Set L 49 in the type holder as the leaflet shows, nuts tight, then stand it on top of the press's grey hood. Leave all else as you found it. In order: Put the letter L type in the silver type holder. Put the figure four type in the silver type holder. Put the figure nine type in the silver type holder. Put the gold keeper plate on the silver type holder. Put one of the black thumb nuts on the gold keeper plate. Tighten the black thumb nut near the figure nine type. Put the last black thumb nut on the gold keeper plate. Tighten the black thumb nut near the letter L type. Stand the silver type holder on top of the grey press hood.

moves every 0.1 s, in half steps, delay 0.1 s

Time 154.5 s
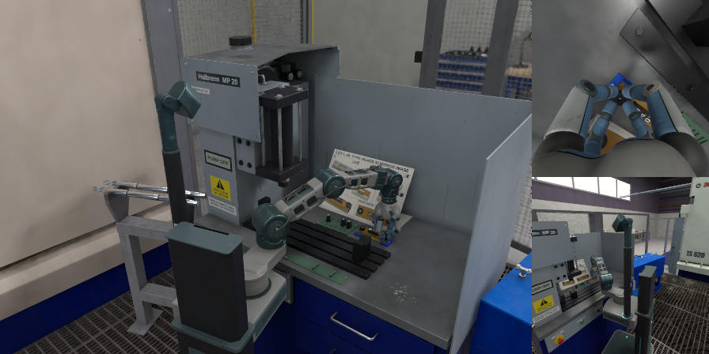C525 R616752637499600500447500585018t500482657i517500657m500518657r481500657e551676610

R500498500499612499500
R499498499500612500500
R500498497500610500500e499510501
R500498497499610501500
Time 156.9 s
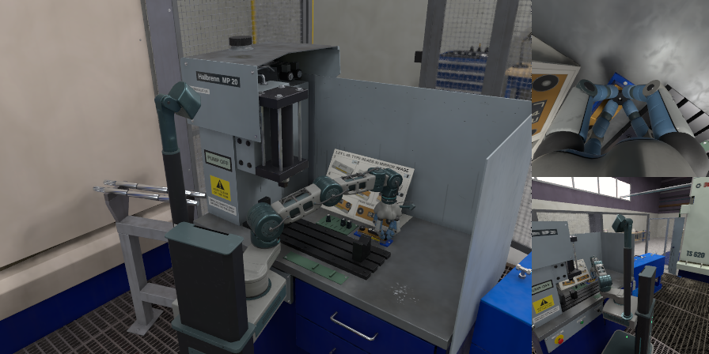C525 R616752637500600500419500441018t500482657i518500657m500518657r481500657e549685611

hold
hold
R497498500499502501500t500507497i489500495m500489495r511500495
R497496500499500501500t500499500i499500500m500499500r499500500
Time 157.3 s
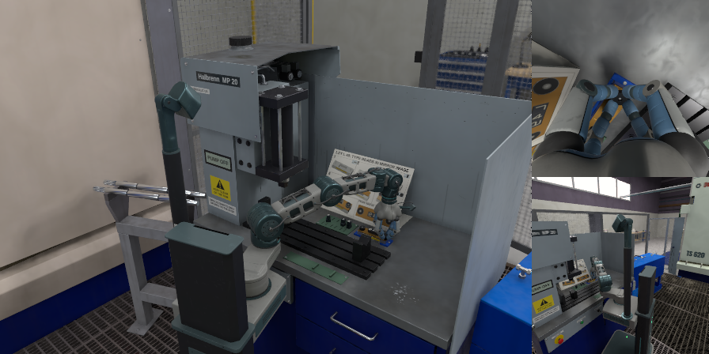C525 R616752637499600500419500442018t500481657i518500657m500518657r481500657e549685611

R497488500500482500500t500498500i502500500m500502500r498500500
R497480500500458500500t500497500i503500500m500503500r497500500
R499478501500426500500i502500499m500502499
R500486500500400500500i503500500
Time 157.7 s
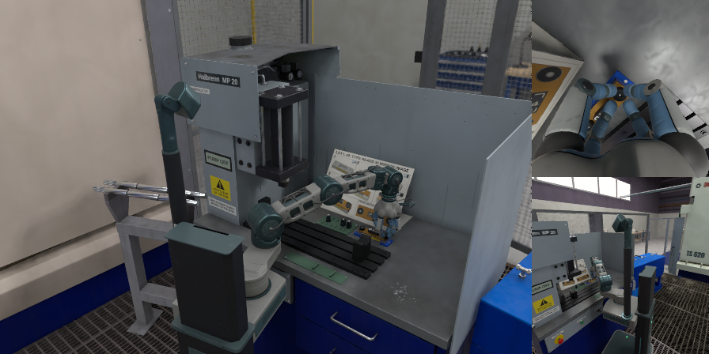C525 R616748638499600500440500420024t500478657i521500658m500521657r478500657e549683611

R501494499500390500500t500499500m500502500r499500500
R501498499500388500500i502500500e501496501
R501500499500386500500r499500500
R500500500501386501500t500499500e501498496
